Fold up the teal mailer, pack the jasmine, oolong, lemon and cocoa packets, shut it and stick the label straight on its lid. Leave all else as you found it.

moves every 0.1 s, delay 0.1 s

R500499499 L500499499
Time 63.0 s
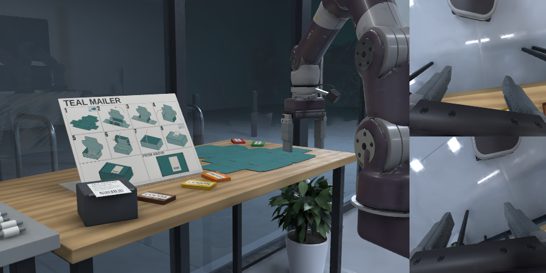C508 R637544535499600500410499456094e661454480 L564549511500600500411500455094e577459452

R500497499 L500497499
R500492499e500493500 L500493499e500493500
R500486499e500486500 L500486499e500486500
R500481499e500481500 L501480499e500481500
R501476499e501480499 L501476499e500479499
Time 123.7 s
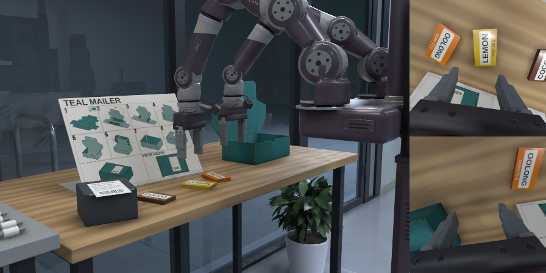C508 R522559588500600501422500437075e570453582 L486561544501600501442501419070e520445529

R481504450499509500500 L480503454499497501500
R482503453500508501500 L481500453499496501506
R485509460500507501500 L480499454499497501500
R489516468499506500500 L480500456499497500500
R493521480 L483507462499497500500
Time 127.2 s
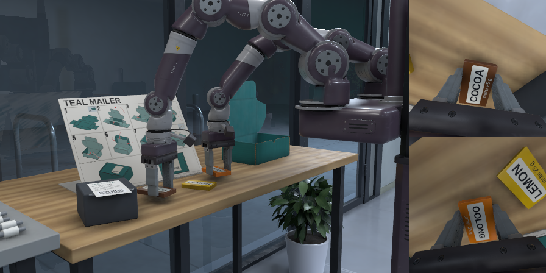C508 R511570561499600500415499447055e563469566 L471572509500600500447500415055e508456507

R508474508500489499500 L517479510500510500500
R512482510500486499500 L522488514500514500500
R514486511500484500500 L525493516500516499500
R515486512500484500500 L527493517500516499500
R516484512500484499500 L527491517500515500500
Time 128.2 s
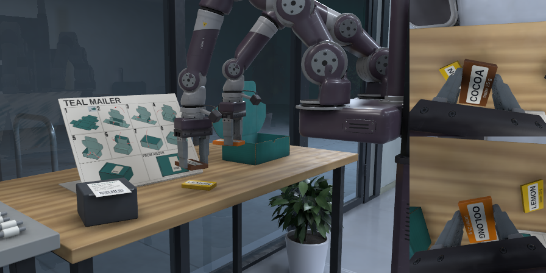C508 R523553571500600500450500413055e573448572 L493562523500600500415500447055e521441517

hold
hold
hold
B504493500
B510482500
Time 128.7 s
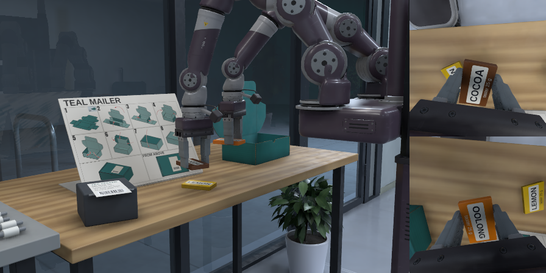C508 R523553572500600501450501413055e573448573 L493562524500600501415500447055e522441518

L502498503499500500500 B517470500
L502498505 B523460500
B527453500
B529449500
B529449500
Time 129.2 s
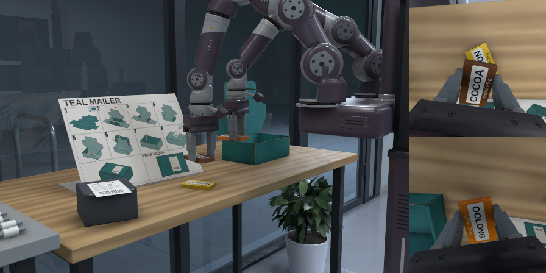C508 R529553597500600500450500413055e579448598 L498562550500600500415500447055e527441543

B527452500
B524458499
B519468499
B512479500
B505491500
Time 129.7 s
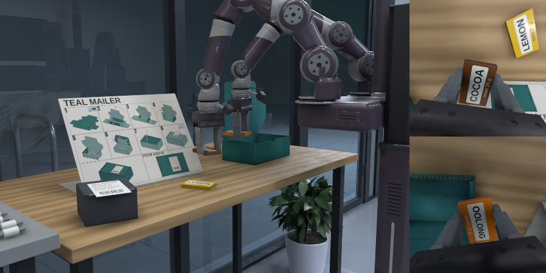C508 R534553621500600500450500413055e584448621 L503562573500600499415499447055e532441566

hold
hold
hold
hold
hold
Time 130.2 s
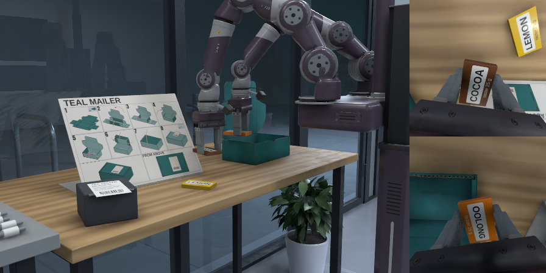C508 R533553620500600500450500413055e584448621 L503562573500600500415500447055e532441566

hold
hold
R510498508500492500500 L509496508500506500500
R518497517500485500500 L518493518500512500500
R521498520499482500500 L523493525500516500500
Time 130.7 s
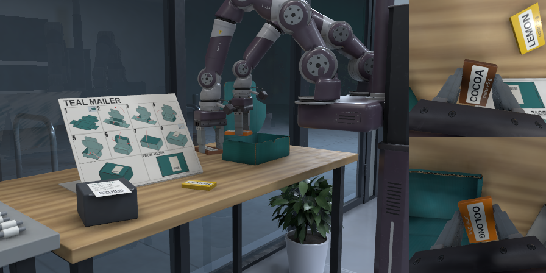C508 R537553624500600500460500408055e585446623 L506561576500600499411500455055e535440569

R521499520500482500500 L523494528501517500500
R520501519500482499500 L521495529501517500500
R519501519500482499500 L519495531501518499500
R519501520500482500500 L520495532500518499500
R518501520500482500500 L520494532500518500500
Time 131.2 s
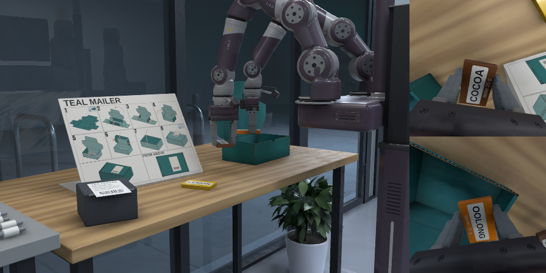C508 R547554634500600500494500400055e590442630 L517558592500600499401500487055e542437579

R516500519500482500500 L519493532501518500500
R515498518500482500500 L518492532501518499500
R514495518501481500500 L518490532501518499500
R513492518501481500500 L518489531501518500500
R512491517500482499500 L517488530501518500500
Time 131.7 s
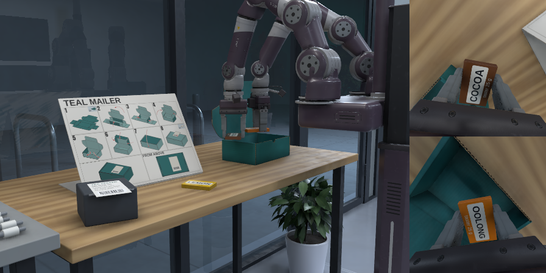C508 R556552646500600500533500406055e594439636 L528554611499600499403499524055e551435587

R511490517500482499500 L517488530501518499500
R510492516500482500500 L517492530501518499500
R510496516500482500500 L516498530500518499500
R510506516500482500500 L515508530500518500500
R509517516500483500500 L515520529501517500500
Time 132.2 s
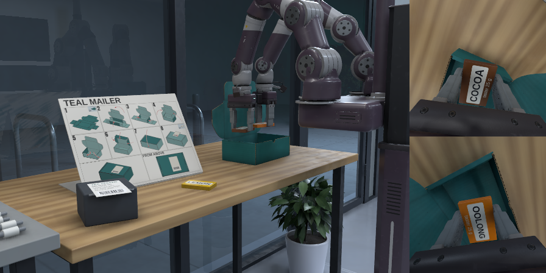C508 R561552655500600499563499423055e598437641 L536554628500600499417500556055e557436595

R507531512501486500500 L512533522501514500500
R505542508501489501500 L508541515501510500500
R503542505500493501500 L505539509502506500500
R503536502500497501500 L503533504
R502527500501499500500 L502526501501501500500
